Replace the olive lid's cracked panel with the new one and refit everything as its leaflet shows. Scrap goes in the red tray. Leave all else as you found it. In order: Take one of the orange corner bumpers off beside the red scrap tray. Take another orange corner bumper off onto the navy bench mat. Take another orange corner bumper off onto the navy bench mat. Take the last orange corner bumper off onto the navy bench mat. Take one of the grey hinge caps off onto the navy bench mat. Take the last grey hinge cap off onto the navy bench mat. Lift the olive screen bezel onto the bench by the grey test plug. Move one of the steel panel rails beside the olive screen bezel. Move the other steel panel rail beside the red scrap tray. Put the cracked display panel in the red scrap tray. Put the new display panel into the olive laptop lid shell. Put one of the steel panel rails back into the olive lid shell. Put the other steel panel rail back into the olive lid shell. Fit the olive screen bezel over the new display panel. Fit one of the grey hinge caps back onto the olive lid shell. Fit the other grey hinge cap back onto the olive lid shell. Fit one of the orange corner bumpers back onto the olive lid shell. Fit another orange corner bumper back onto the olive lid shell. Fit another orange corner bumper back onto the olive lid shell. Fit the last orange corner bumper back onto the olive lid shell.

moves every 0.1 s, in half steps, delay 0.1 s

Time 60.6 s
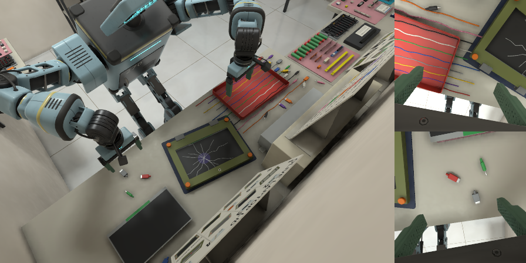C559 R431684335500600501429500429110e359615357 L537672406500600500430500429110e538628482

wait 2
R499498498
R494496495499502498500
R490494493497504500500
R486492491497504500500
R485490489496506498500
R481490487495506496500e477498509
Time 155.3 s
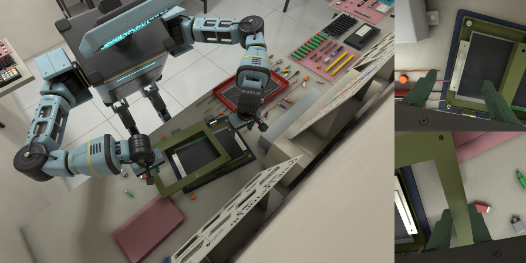C559 R455712335499600500413499450026e381656321 L540703371500600500410500456070e549642447

R577500538500506500500e578500516
R574500538502508499500e573500519
R555508529500506497500
R534512517
R515510507
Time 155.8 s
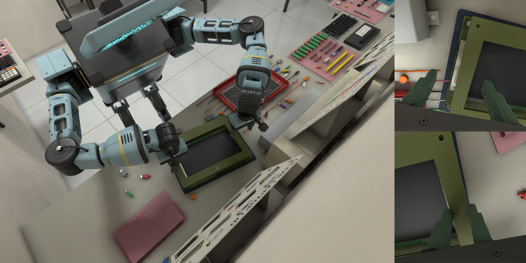C559 R473713344499600500411500455026e399656326 L540703372500600500410500456070e550642448

R504504502500500500500
hold
hold
R499508498500500497500
R499518498
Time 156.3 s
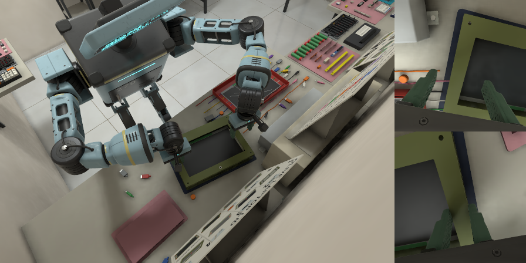C559 R474714345499600500411499455026e399657326 L540703372500600500410500456070e550642448

R498520501502502499500
R500516503
R502510499
R500510497
R502510499
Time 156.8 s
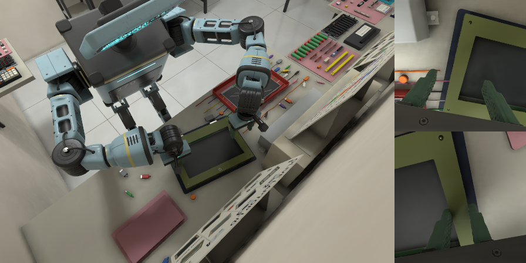C559 R474719345500600501410500456026e399659326 L540703372500600500410500456070e549642448

R500512500
R500506500
hold
hold
R500502500500500500518
hold
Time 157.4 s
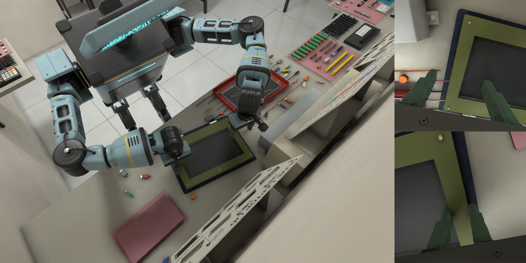C559 R474720345500600501410500456026e399660326 L540703372500600500410500456070e550642448

hold
hold
hold
hold
R500482500 L489500513500500500489
R501466504500500500515 L475502528
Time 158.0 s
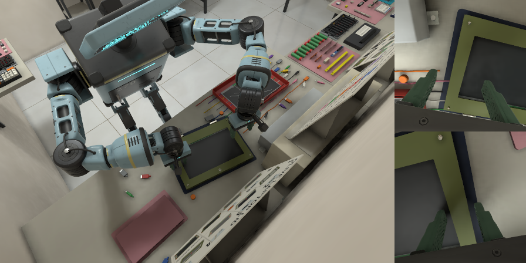C559 R474720345500600501410500456044e399660326 L540703372500600500410500456070e550642448

R496464532 L455504547
R491472563e510480503 L438506564e513492542
R490482586e517484507 L430504575e511490546
R488494597e525494511 L428504579502498499500e509494543
R486502601e532500514 L427508577e508496539
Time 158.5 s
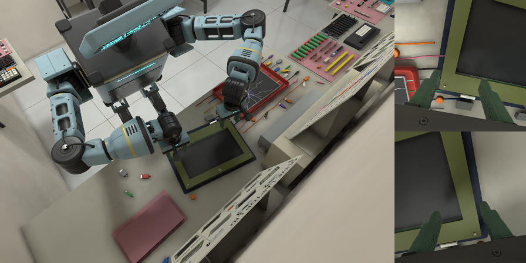C559 R472713360500600500410500456059e402656327 L525704387500600500410500456059e553641460

R486504601e537500518 L429512576
R488504600 L439530566
R489506591 L451552552
R493516562 L471554531
R495522531 L487540512
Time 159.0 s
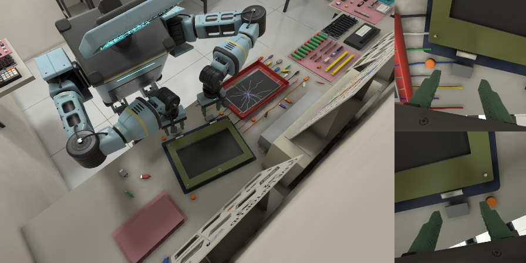C559 R469714386500600500410500456059e413657333 L508713405501600500410501456059e554644464

R498514511 L495522504
R500504503
hold
hold
R502520499 L502520499
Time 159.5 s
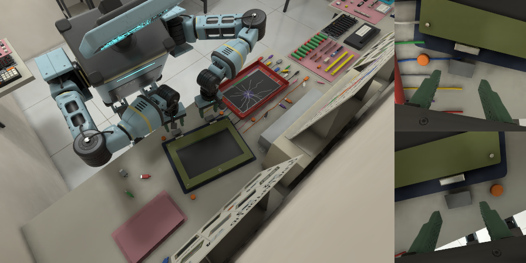C559 R468717388500600500410500456059e413658333 L507717406501600501410501455059e554646464

R502538499500502503500 L502538499
R503536500 L502536499
R503524500 L502524499
R500510500 L500512500
hold
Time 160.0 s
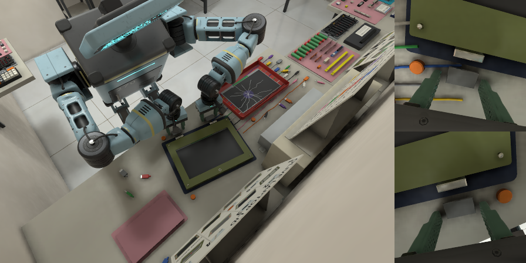C559 R469724388499600500410499457059e414663334 L508724405501600501410501456059e555650463

hold
R500500500500500500460 L500500500498500501460
R500500500500500500460 L500500500498500501460
R500500500500500500460 L500500500500500500460
R500500500500500500490 L499500498500500500460
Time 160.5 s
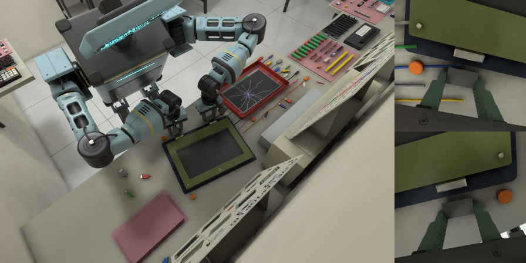C559 R469724388499600500410499457041e414663334 L508724405500600500410500456041e555650463

R500500500500500500490 L499500498500500500490
R500500500500500500490 L500500500500500500490
L501500502500500500490
hold
hold
hold
